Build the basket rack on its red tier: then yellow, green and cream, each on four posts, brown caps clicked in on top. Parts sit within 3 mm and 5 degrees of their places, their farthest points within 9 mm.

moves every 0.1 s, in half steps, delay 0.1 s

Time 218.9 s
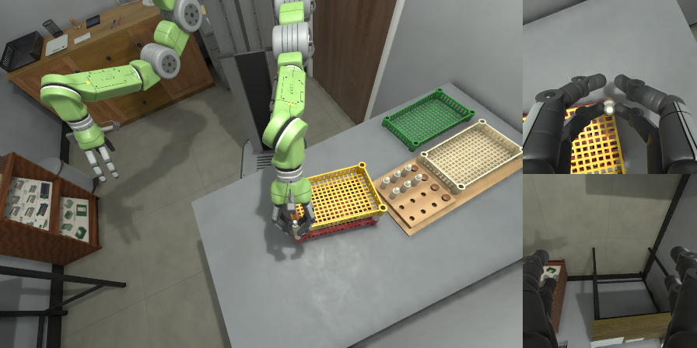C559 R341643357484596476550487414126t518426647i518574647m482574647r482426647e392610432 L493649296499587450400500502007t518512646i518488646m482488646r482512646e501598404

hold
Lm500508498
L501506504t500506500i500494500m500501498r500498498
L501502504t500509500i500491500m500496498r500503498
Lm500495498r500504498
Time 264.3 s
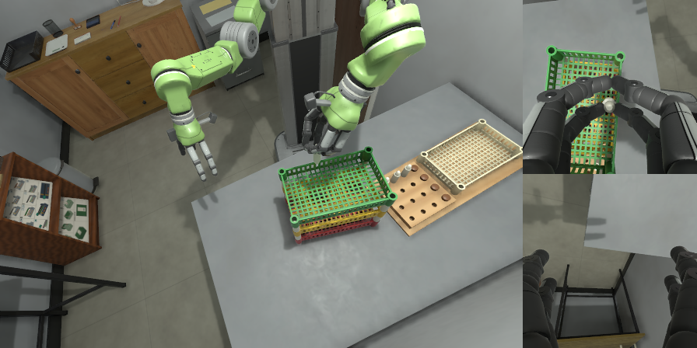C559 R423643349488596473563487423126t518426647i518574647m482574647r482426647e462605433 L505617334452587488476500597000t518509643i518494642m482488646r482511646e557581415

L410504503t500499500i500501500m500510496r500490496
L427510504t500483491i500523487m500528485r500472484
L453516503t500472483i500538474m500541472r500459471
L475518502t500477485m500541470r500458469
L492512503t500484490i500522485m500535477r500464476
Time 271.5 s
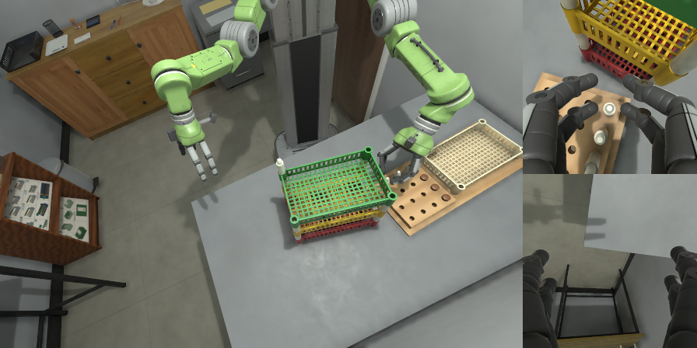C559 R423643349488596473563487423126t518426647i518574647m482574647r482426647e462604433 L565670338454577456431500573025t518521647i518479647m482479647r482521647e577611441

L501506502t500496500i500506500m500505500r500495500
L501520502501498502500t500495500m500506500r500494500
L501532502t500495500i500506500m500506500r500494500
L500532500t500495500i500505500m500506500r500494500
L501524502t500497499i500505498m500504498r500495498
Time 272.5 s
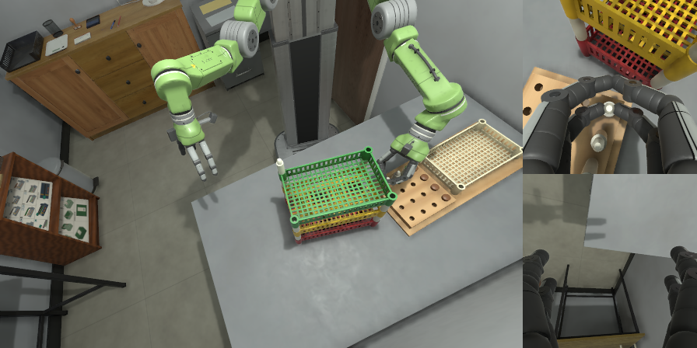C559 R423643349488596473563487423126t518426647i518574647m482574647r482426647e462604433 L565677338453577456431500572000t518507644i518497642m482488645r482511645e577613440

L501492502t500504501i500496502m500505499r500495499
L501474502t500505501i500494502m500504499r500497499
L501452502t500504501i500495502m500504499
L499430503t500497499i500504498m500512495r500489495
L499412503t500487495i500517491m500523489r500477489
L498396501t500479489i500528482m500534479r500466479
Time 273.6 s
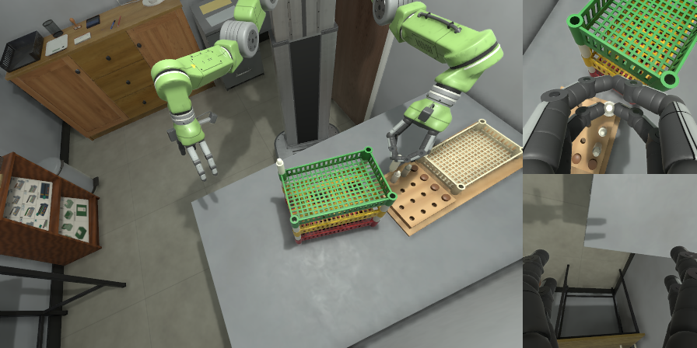C559 R423643349488596473563487423126t518426647i518574647m482574647r482426647e462604433 L563641337454577455430500572000t518508643i518497642m482488646r482511646e576602440

L463396472501496502500r500496499e495476460
L446416459501494502500t500494498i500507497m500515494r500485494
L428448444500494500500t500481491i500524486m500530484r500470484
L413476437500492500500t500473483i500536473m500542470r500458470
L406488435500490500500t500480487i500528479m500539473r500462473
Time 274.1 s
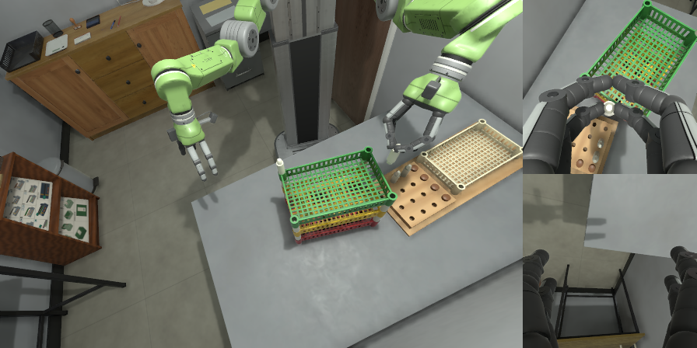C559 R423643349488596473563487423126t518426647i518574647m482574647r482426647e462604433 L552618328455577454428500569000t518508643i518497642m482488646r482511646e574594430

L403490438498490501500t500487492i500519488m500532481r500469481
L402492442498490501500t500494496i500510494m500523488r500477488
L400492448498490501500t500501500i500501500m500514494r500487494
L397492451498488501500t500507503i500491504m500504499r500497499
L393492458497488499500i500491504
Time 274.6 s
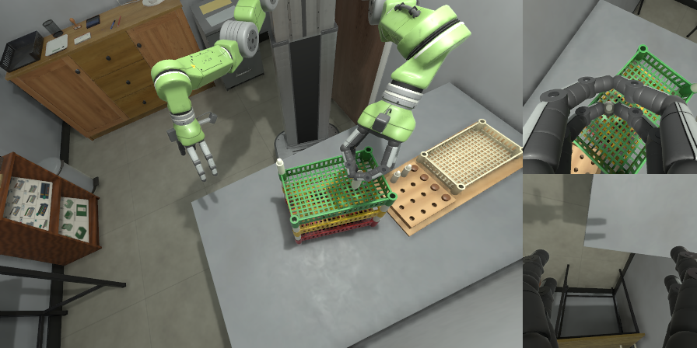C559 R423643349488596473563487423126t518426647i518574647m482574647r482426647e462604433 L527616311459577451422499563000t518509643i518497641m482488646r482511646e563588416

L392492467497486499500t500502500i500497501m500507497r500492497
L397494476496486501500t500486493i500518490m500524487r500475487
L410502484496488501500t500475485i500534477m500538474r500461474
L431514490498492501500t500475484i500533474m500543468r500457468
L458522495t500482489i500525482m500538474r500462474
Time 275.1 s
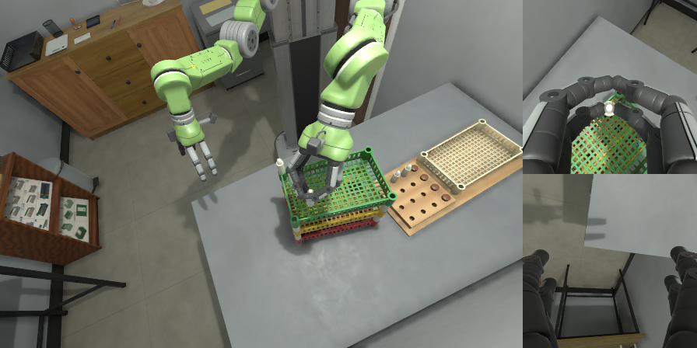C559 R422643349488596473563487423126t518426647i518574647m482574647r482426647e463604433 L500614302465577446416500554000t518508642i518497641m482488646r482511646e548580408

L483522499498498501500t500488493i500517489m500531482r500470482
L496512501t500495497i500508496m500522489r500478489
Lt500502501i500499501m500513495r500487495
L503498503t500508503i500490505m500503499r500497499
Li500490504
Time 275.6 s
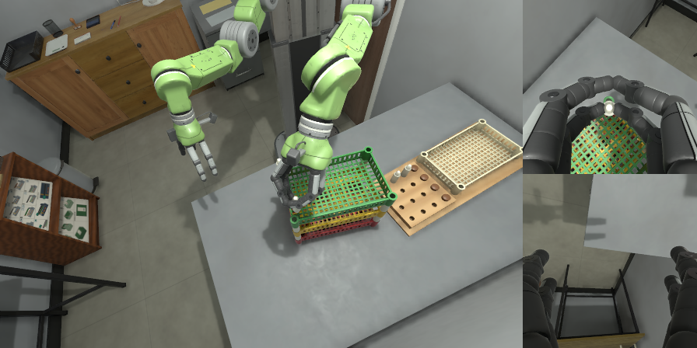C559 R423643349488596473563487423126t518426647i518574647m482574647r482426647e463604433 L494618301466576445415500552000t518509642i518497641m482488646r482511646e545580407

Lt500500501i500499500m500510496r500490496
Lt500484492i500521488m500528485r500473485
Lt500472484i500536474m500541471r500459471
Lt500476484i500532475m500543468r500457468
Lt500482489i500524484m500537475r500463475
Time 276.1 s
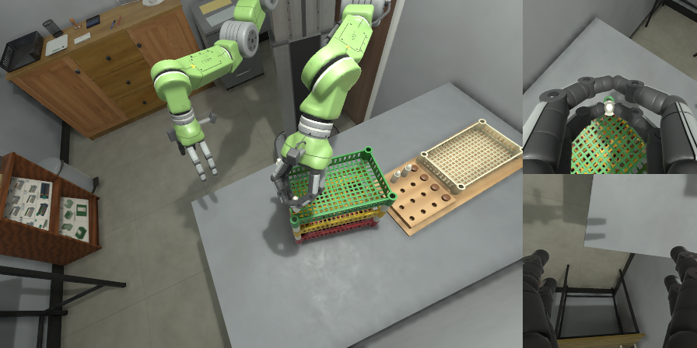C559 R422643349488596473563487423126t518426647i518574647m482574647r482426647e463604433 L494618301466576445415500552000t518508642i518497641m482489646r482511646e545580407

Lt500489494i500515491m500530483r500470483
Re500490500 L501500502t500496498i500507497m500521490r500479490e498486494
L496508493502500499500t500503501i500498502m500512495r500488495e494480487
Re499494498 L490516484t500508503i500489505m500503499r500497499e488484477
L490526484502500499500
L493522486t500497499i500502499m500513494r500487494
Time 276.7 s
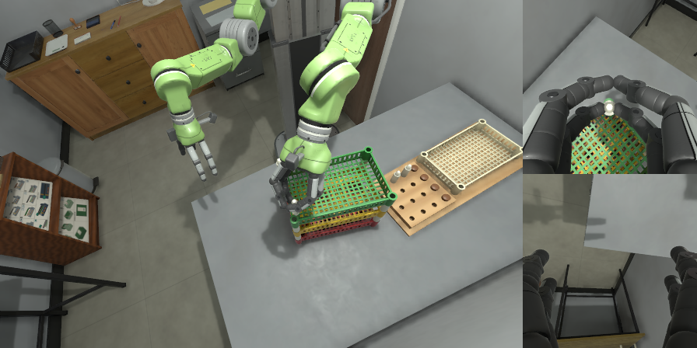C559 R423643350488596473563487423126t518426647i518574647m482574647r482426647e463603434 L493620299467577446415500552001t518512643i518495643m482488646r482512646e544578405

L498522494t500481490i500525485m500530482r500469482
L501522502t500471482i500538471m500543468r500457468
L502526506t500478486i500530476
L504536507t500485491i500522485m500536477r500464477
L504542505t500491495i500514492m500528484r500472484
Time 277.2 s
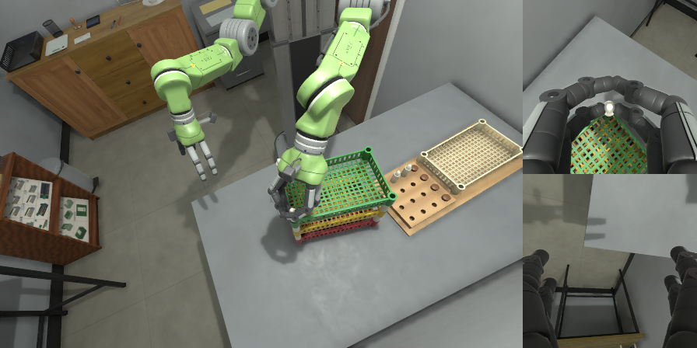C559 R423643350488596473563487423126t518426647i518574647m482574647r482426647e463603434 L492625297467577445415500552000t518507641i518498640m482489645r482511645e543578403

L503544503t500498499i500505498m500520491r500480491
L503536503t500505502i500495503m500510497r500490497
L504528505t500509503i500489505m500503499r500497499
L504522505
L503514503t500491496i500512493m500522490r500479490
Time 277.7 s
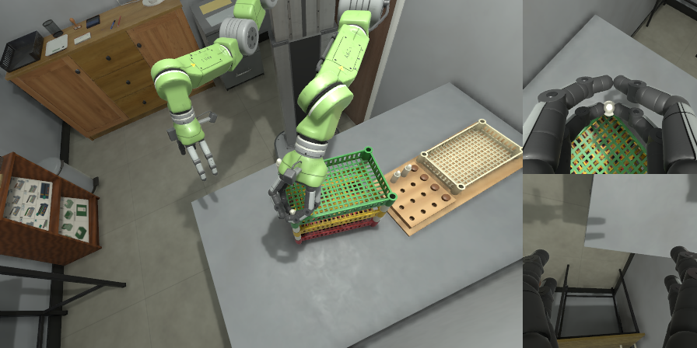C559 R423643350488596473563487423126t518426647i518574647m482574647r482426647e463603433 L492627297466576445415500552000t518511643i518495642m482488645r482511645e543579402

L503508503t500475487i500532478m500537478r500464478
L503506503t500472483i500537472m500543470r500458470
L504504505t500481489i500525482m500539474r500461474
Lt500488493i500517490m500532481r500468481
Lt500494497i500509496m500524488r500476488
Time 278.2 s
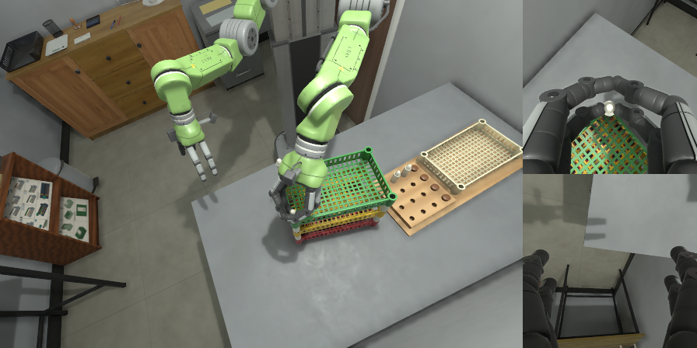C559 R423643349488596473563487423126t518426647i518574647m482574647r482426647e463603434 L492627297467577446415500552000t518508641i518498640m482489645r482512645e543579402

Lt500501500i500500501m500515494r500485494
Lt500508503i500490505m500505499r500495499
Lt500508503i500489505m500503500r500496500
Lt500503502i500494503m500505499r500494499
Lt500486494i500517490m500524488r500476488
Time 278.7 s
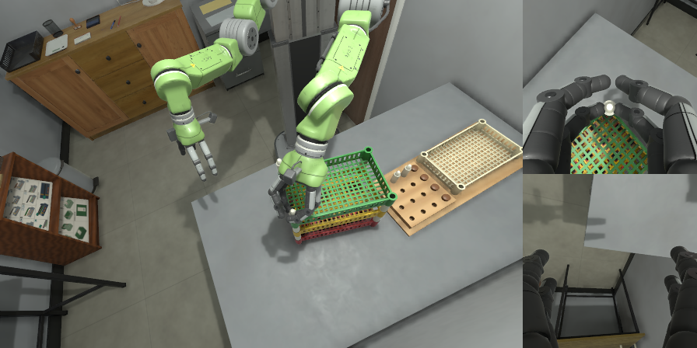C559 R423643349488596473563487423126t518426647i518574647m482574647r482426647e463603434 L492627297467577446415500552008t518515644i518491644m482488646r482512646e543579403

Lt500473485i500535476m500538474r500462474
Lt500473483i500536472m500543468r500457468
Lt500482489i500525482m500537475r500463475
L503502503t500498498i500504497m500518490r500483490
Lt500514504i500482506m500496500r500504500
Lt500518505i500477507m500490501r500510501
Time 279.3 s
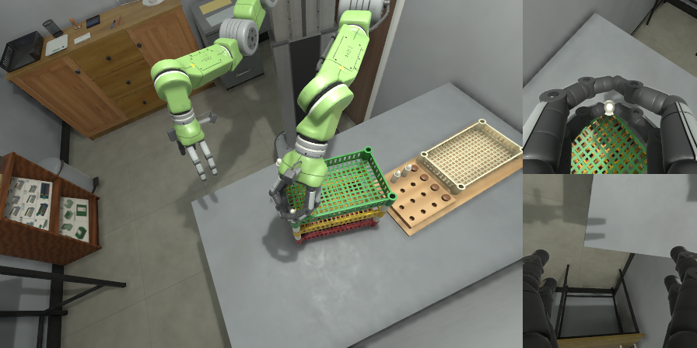C559 R423643349488596473563487423126t518426647i518574647m482574647r482426647e463603434 L492627297467577446415500552000t518508642i518497640m482488646r482511645e543579403

Lt500514504i500480506m500489502r500511502
L501498504i500491502r500510501
L504482505500500500500t500500501m500497500r500503500
L507466508t500499500
L532462519502500499500t500498500i500501500m500501500r500498500
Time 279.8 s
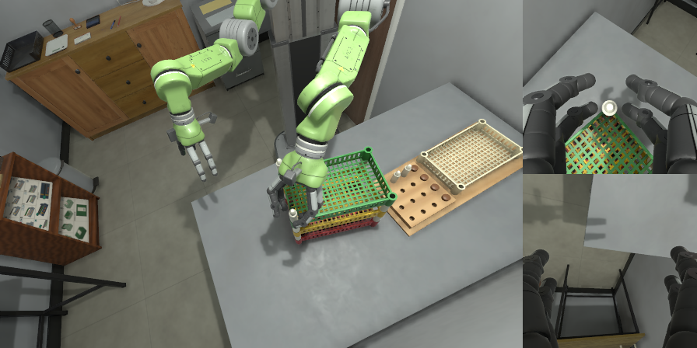C559 R423643349488596473563487423126t518426647i518574647m482574647r482426647e463603434 L492627297467577446415500552032t518524646i518476647m482478647r482523646e543579403

L562474534503500497500
L586490549503500497500
L597500554504500499500t500499500i500501500
L602508556506500498500i500501500
L601512554507500496500
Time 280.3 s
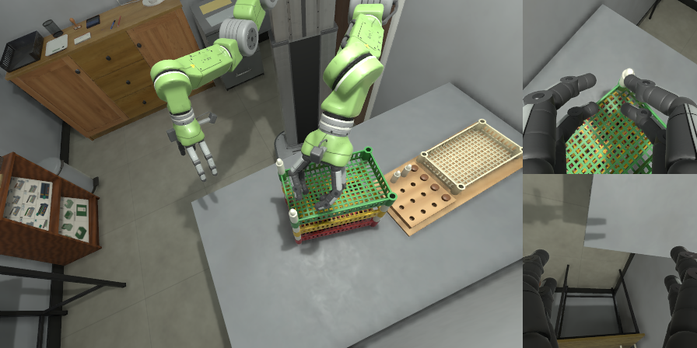C559 R423643349488596473563487423126t518426647i518574647m482574647r482426647e463603434 L507622305468579447414500552029t518522646i518477647m482479647r482521646e552583412

L601516554507500496500t500499500i500501500
L599516555505500496500i500501500
L601514554505500496500
L601514554506500498500
L601514554506500498500
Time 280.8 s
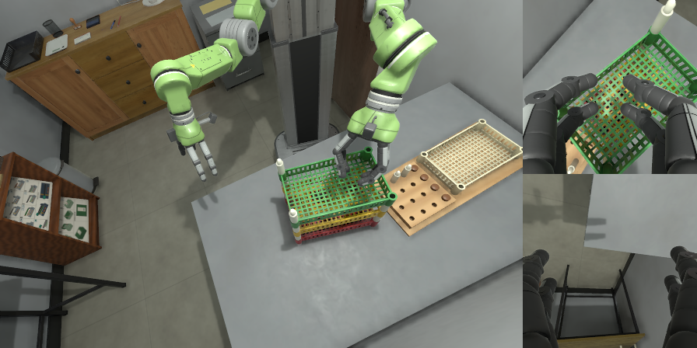C559 R422643349488596473563487423126t518426647i518574647m482574647r482426647e463603434 L532626319470582451414500552026t518521646i518479647m482479647r482521646e563590425

L602516556507500496500
L601518554507500496500
L598522553505500496500
L591540549506500498500
L579560545506500498500
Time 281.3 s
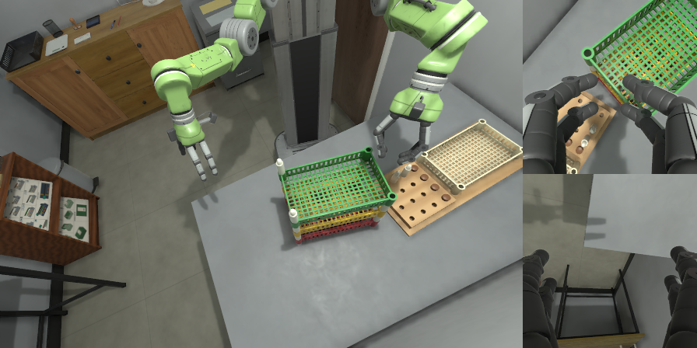C559 R423643349488596473563487423126t518426647i518574647m482574647r482426647e463603434 L555629331472584454414500552026t518521646i518479647m482479647r482521646e572593437

L565582537
L550594527503500497500
L534602520
L522602514
L514594510
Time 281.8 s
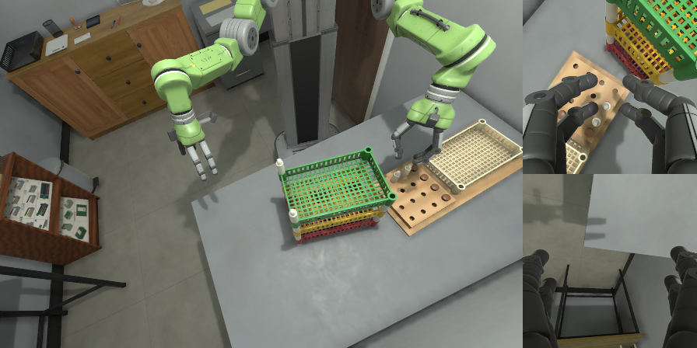C559 R423643349488596473563487423126t518426647i518574647m482574647r482426647e463603434 L572648340473586457415499552026t518521646i518479647m482479647r482521646e575601443

L509580508
L504560505
L501542504
L501522502
hold
